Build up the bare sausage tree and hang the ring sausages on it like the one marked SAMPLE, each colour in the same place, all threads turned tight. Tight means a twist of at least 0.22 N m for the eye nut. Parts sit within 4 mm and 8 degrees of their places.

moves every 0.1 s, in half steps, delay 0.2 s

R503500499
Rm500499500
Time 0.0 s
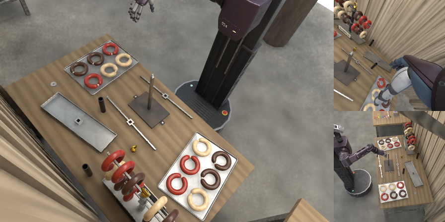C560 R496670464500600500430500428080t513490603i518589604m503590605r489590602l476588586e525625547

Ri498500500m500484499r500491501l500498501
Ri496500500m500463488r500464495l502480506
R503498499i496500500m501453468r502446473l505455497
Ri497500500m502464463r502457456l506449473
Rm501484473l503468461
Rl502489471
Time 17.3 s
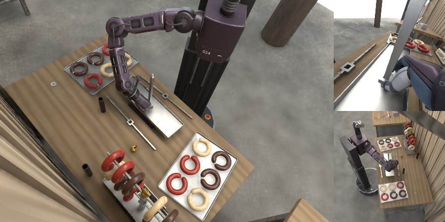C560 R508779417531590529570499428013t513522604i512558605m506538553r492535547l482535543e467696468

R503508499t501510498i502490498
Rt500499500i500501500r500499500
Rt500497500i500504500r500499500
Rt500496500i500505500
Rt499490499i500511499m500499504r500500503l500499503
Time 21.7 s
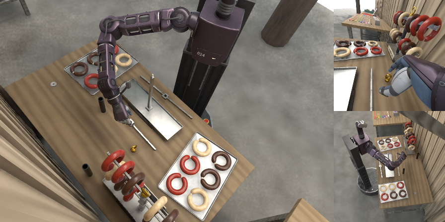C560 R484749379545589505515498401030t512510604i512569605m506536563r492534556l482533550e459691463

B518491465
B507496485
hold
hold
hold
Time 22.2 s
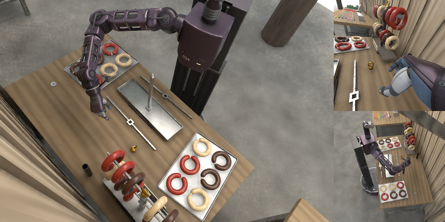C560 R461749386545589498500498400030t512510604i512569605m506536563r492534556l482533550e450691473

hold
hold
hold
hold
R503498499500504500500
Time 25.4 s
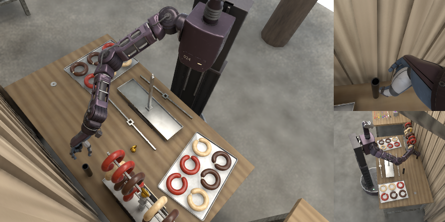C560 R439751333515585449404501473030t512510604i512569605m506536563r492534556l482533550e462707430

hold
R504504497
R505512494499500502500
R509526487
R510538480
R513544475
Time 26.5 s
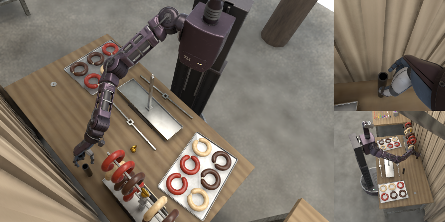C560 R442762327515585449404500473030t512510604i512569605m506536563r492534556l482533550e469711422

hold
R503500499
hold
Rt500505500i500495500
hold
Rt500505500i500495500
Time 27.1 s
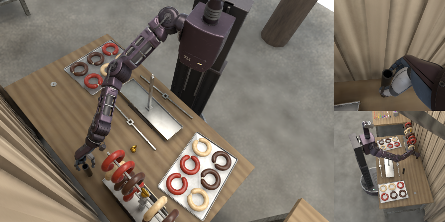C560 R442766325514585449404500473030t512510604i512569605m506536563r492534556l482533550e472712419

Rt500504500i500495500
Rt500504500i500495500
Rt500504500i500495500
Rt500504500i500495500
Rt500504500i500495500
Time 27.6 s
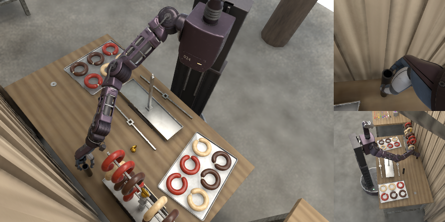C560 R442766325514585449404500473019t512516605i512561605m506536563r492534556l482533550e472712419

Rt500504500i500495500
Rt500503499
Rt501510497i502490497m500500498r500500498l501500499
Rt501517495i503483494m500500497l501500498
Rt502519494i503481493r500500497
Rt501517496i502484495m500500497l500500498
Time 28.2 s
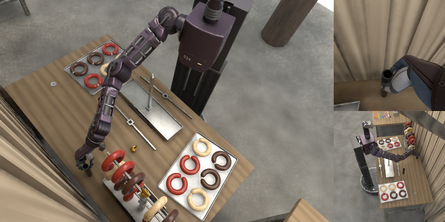C560 R442766325514585449404500473014t513520604i512557606m506536562r492534555l482533550e472712419

Rt501511498i501491498m500500497r500500498l500500498
Rt501509498i501493498r500500498
Rm500500497r500500498l500500498
Rt501508498i502491498r500500498
R502496501m500500497r500500498l500501498
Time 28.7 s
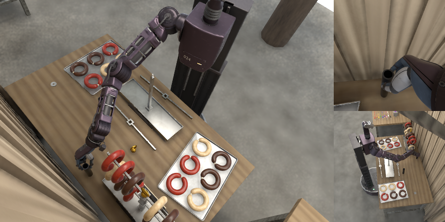C560 R442766325514585449404500473013t513521604i512556605m506536557r492533551l482533546e472712419

R502490501
R502472501i501491498m500501498r499501498
R504452502
R503430508500496500500e464472522
R502412517499494497500t501510498i501490497r500501499l500501499
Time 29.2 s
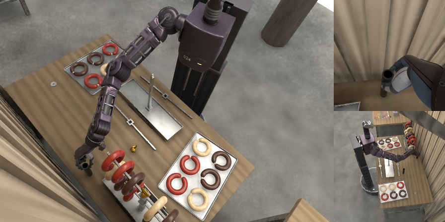C560 R442763325514585449404500473013t513521604i513556605m506537554r492534549l482534544e471712419

R499398538497490496500t501512498i501488497
R498394557498488495500t502514497i502487496r500501499
R495394576498488495500t502516496i502485495r500501499
R493400584498490495500t502517495i503483494e444452591
R489404591498492495500t502519494i503481493m500500499
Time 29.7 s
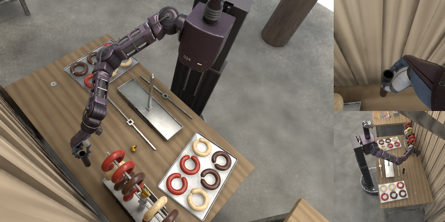C560 R442744331519584449405501468013t513521604i513556605m506537553r492535547l482535543e460705430

R487408595499492493500i503482494r500501500
R486416589499496493500
R487428579499498493500
R490452554
R494472529
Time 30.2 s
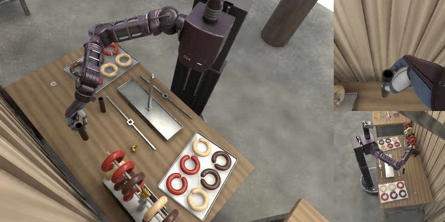C560 R439721354526582449408506462012t513522604i513556605m506537552r492536547l482535543e450693452

R499490511
hold
hold
hold
B499500501
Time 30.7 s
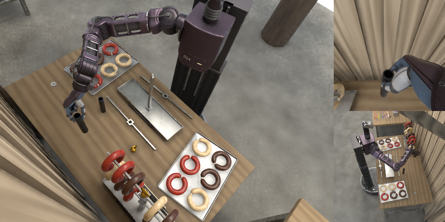C560 R437716360527582449408507462012t513522604i513556605m506537552r492536547l482535543e448690458

B494503504
B484507510
B472513518
B460517525
R509492505 B451521530
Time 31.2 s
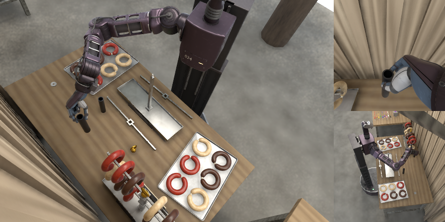C560 R442717359529582450409508460012t513522604i513556605m506537552r492536547l482535543e451690459

B444524535
B441525538
B439526539
B440525538
B443524536
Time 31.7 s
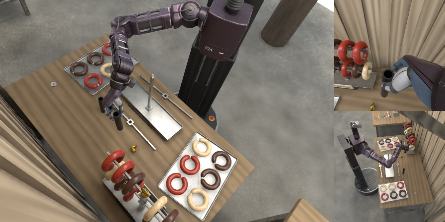C560 R478716365534582453414507449012t513522604i513556605m506537552r492536547l482535543e473690463

B449521532
B458518526
B467514521
B479510514
B491505507
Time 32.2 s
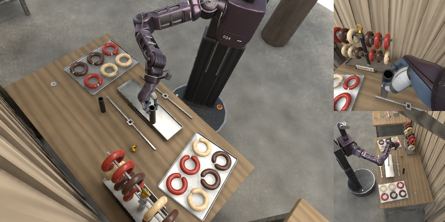C560 R512716374539582457420507440012t513522604i513556605m506537552r492536547l482535543e496690471

hold
hold
hold
hold
hold
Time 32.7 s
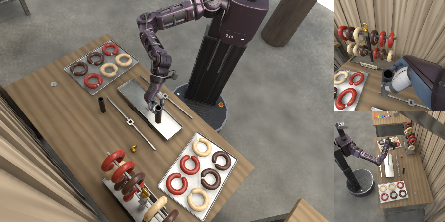C560 R516716374540582459422507438012t513522604i513556605m506537552r492536547l482535543e500690473

hold
hold
R502494505
R503486513499498502500
R505464534495498504500
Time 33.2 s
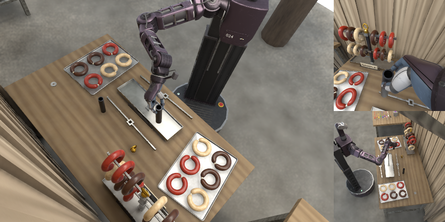C560 R517716375540582458422507438012t513522604i513556605m506537552r492536547l482535543e500690473

R506440555493496505500
R505420577493496505500
R502410589495496504500
R498408596497496505500
R491408596500494504500
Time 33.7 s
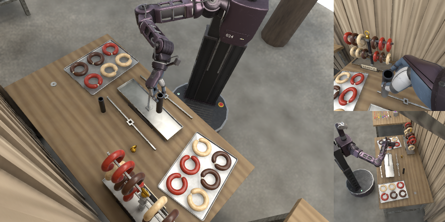C560 R517704386538581456423502436012t513522604i513556605m506537552r492536547l482535543e497685481

R483414599503492504500
R477422598503492504500t504518494
R470440593504492505500
R472458580504492505500
R479480554505494503500t501518495
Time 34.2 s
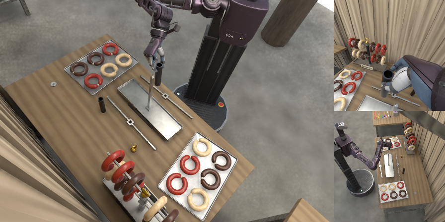C560 R513685409537583458426499433012t514522604i513556605m506537552r492536547l482535543e495671503

R490492529504496502500
R496500507
hold
hold
hold
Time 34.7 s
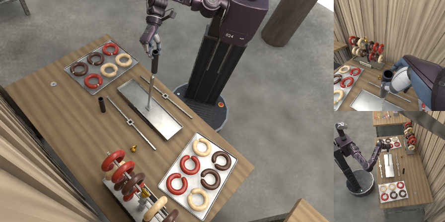C560 R509682418537585462428500430012t514521604i513556605m506537552r492536547l482535543e498665516

hold
hold
hold
R504500497
hold
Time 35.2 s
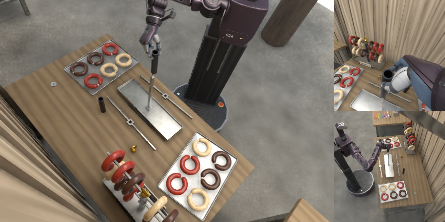C560 R509682418537585462428500430012t514521604i513556605m506537552r492536547l482535543e498665516

hold
hold
R503500499501498503500
R504502497502498505500
R504510497t500518494
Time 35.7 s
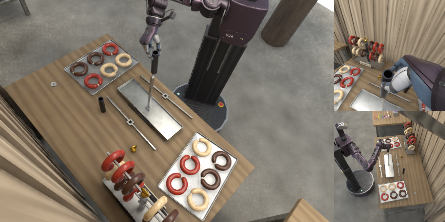C560 R509682418537585462428500430012t514521604i513556605m506537552r492536547l482535543e498665515

R504518497500500504500
R503526499
R502528501
R502528501
R503526499
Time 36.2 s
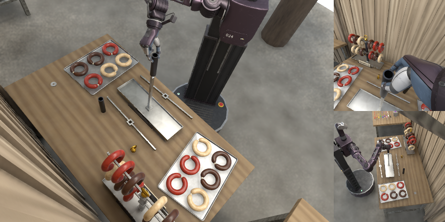C560 R509686418535586462429498430012t513522604i513556605m506537552r492536547l482535543e498665516

R503528499
R503530499
R503532499
R503538499
R502556501
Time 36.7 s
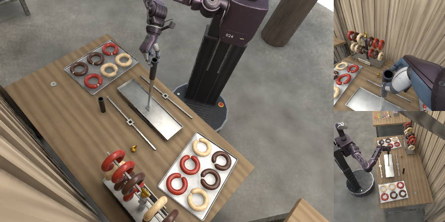C560 R509693418535586462429498430012t512522604i513556605m506537552r492536547l482535543e498664517

R502574501
R502588501
R503594499
R503596499
R503596499
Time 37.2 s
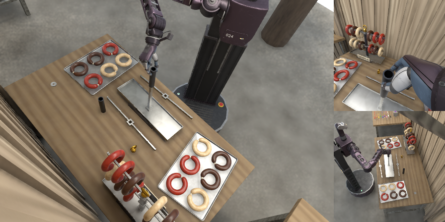C560 R509707418535586462429498430012t512522604i513556605m506537552r492536547l482535543e499664517

R502598501
R503598499
R503596499
R503596499
R502596501
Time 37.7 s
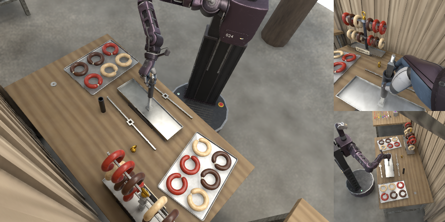C560 R509733418535586462429498430012t512522604i513556605m506537552r492536547l482535543e497670512

R502590501t503518495i503481493
R502576501
R503558499
R502538501
R503520499t502514497i502486496
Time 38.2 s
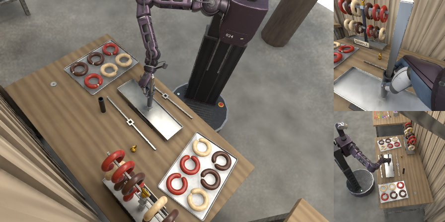C560 R509754418535586463429498430012t513522604i513556605m506537552r492536547l482535543e496679505

Rt501505499i501495499
R503500499t500499500i500501500
Rt500497500i500503500
Rt500495500i500504500
Rt500491500i500509500m500499504r500498502l500499501
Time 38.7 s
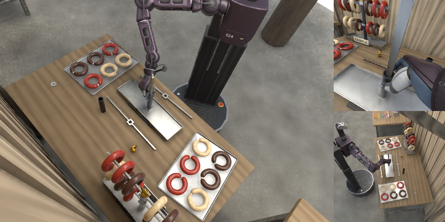C560 R509758418535586462429498430014t513520604i513558605m506537552r492536547l482535543e496682503

Rt500493500i500507500m500499505r500499503l500498504
Rt500496500m500500505r500498506l500499503
Rm499500505
Rm499500505r500500502l500500501
Rr500500502l500500501
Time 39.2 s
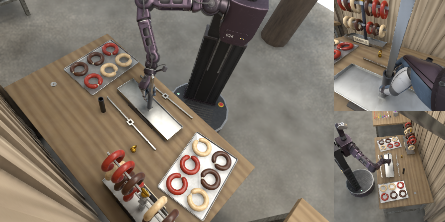C560 R509758418535586462429498430026t513512604i513566605m506537557r492534552l482533546e496682503

Rm500500502l500500501
Rm500500502l500500501
Rr500500502l500500501
Rr500500501l501499503
hold
R500500500m501501501
R499498502
R493496510
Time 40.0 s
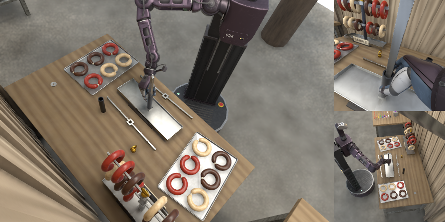C560 R509758418535586462429498430026t513512604i513566605m505536562r492534555l482533550e496682503

R483490520m500500499
R473484531500502500500
R464478540
R456472542503502499500t500497500i500503500
R447468542504504500500
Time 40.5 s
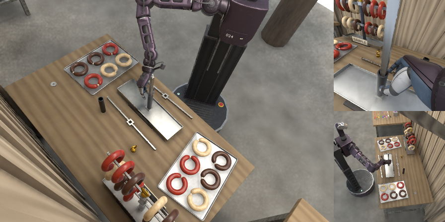C560 R506756421535586462429498430027t513512604i513566605m506537563r492534555l482533550e496679506

R441474523507508504500
R437492497511512505500
R436510467512514506500
R436524449511512505500
R436532436511510505500
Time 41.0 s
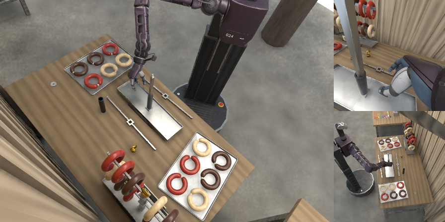C560 R493751428531588464425500434031t513510604i513569605m506537562r492534555l482533550e497671512

R438540423509508505500e499570428
R453548408509506505500
R473556394506502505500
R509564399503496504500
R544564415498486504500
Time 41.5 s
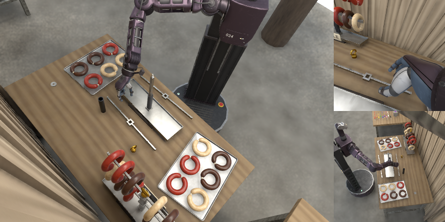C560 R479758415526591469420502439031t513509604i513569605m506537562r492534555l482533550e496685498

R556552443495484502500
R541534472496486500500
R521516490
R507504499497498501500
hold
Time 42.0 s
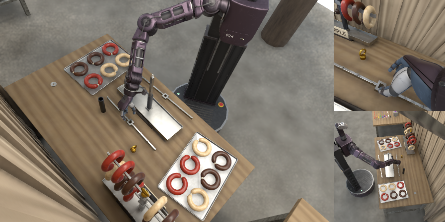C560 R484773396527592471426501433031t513509604i513569605m506537562r492534555l482533550e501698481

hold
hold
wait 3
R501498503
hold
hold
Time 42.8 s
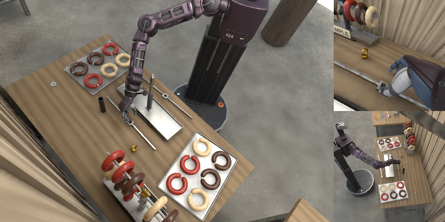C560 R485773395528591470426500432031t513509604i513569605m506537562r492534555l482533550e501699481

hold
R504508502500498500500
R503518499
R503538499
R503550499
R504556502
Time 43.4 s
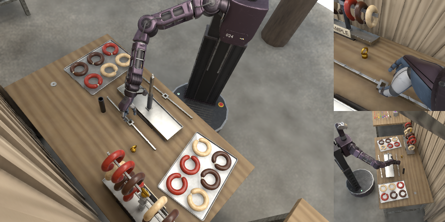C560 R484775396528591471427500432031t513509604i513569605m506537562r492534555l482533550e502700481

R502552501
R502538501
R502522501
R502508501
hold
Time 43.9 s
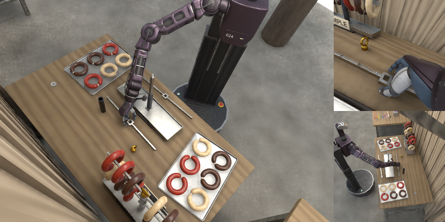C560 R484787396528591471427500432031t513509604i513569605m506537562r492534555l482533550e506706475

hold
Rt500506500i500495500
hold
Ri500495500
Rt500504500i500495500
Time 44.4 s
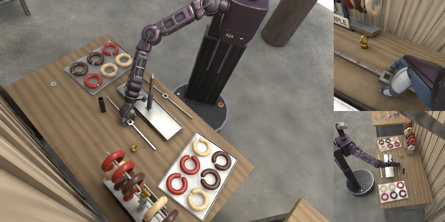C560 R484788395528591470427500432027t513512604i513567605m506537562r492534555l482533550e507707474

Rt500504500i500495500
Ri500495500
Rt500504500i500495500
Rt500504500i500494500
Rt500504500i500499500
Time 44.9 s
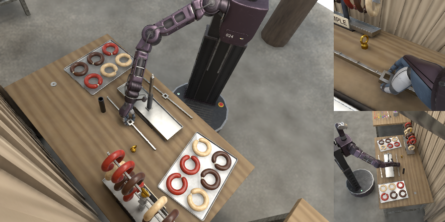C560 R484788395528591470427500432018t513518604i513560606m506537562r492534555l482533550e507707474

Rt500506499i501492498
Rt501520494i503478492m500500498r500500498l500500498
Rt503532486i506466484m500500497
Rt504536484i507464482r500500497l501500498
Rt504536483i507464481m500500497l501500498
Rr500500498
Rm500500497r500500498l500500498
Rr500500498l500500498
hold
Rm500500498r500500498l500500498
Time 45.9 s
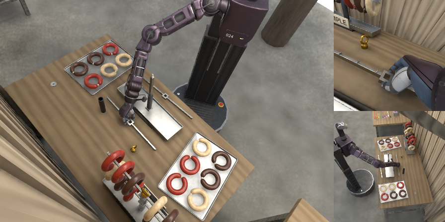C560 R484788395528591470427500432013t513522604i513557605m506537557r492534551l483533546e507707474

R504494500
R504480500
R504456502m500500498r500501498l500501499
R500426500501500498500
R497404501502502492500
R494382499505502487500
R490368497506502485500t506535483m500501499r499501499l500501500
